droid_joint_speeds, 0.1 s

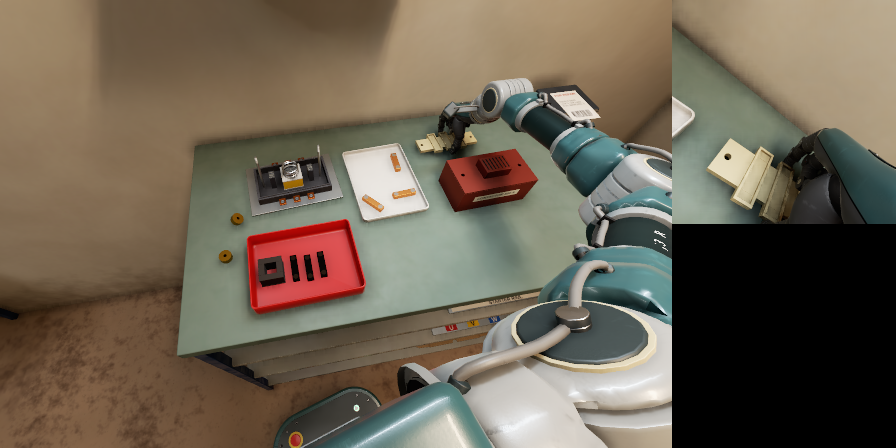R joints 41 66 -47 60 77 -41 -1, 577 -565 23, 0 1 -100, 98 -20 0, 41, tips 15 9 125, 15 87 125, 7 44 74, -10 40 66, -21 39 59. Torso joints 777. Base. Head -24 57. Camera 117 -35 605, 49 -22 -84, -41 -91 0

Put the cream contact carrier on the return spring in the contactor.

[0.02, -0.04, 0.00, -0.06, 0.01, 0.00, -0.04, 0.75, 0.009, -0.018, 0.001, 0.009, 0.019, 0.009, 0.000, 0.000, 0.000, 0.000, 0.000, 0.000, 0.000, 0.000, 0.000, 0.000, 0.000, 0.000, 0.00, 0.00, 0.00]
